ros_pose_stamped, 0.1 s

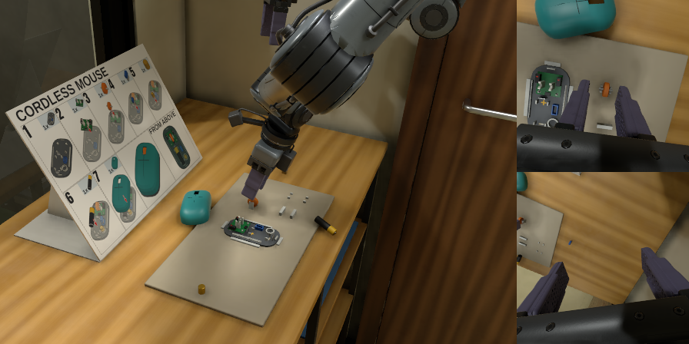R 500 -207 286, 3 13 -99, 54 -83 -9, 94. L 405 89 63, 32 0 -95, 0 -100 0, 35. Base. Camera 67 952 646, 31 -80 -51, -92 -39 5
right_pose: {position: {x: 0.5002, y: -0.2075, z: 0.2865}, orientation: {x: -0.957, y: -0.281, z: -0.033, w: 0.059}}
right_gripper: {position: 0.0940}
left_pose: {position: {x: 0.4052, y: 0.0885, z: 0.0635}, orientation: {x: -0.987, y: 0.000, z: -0.161, w: 0.001}}
left_gripper: {position: 0.0349}
base: {forward: 0.0000, left: 0.0000, turn_left: 0.000}

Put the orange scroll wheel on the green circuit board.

right_pose: {position: {x: 0.5004, y: -0.2070, z: 0.2865}, orientation: {x: -0.957, y: -0.281, z: -0.033, w: 0.059}}
left_pose: {position: {x: 0.4059, y: 0.0823, z: 0.0604}, orientation: {x: -0.984, y: 0.001, z: -0.176, w: 0.000}}
base: {forward: -0.0002, left: 0.0003, turn_left: 0.000}
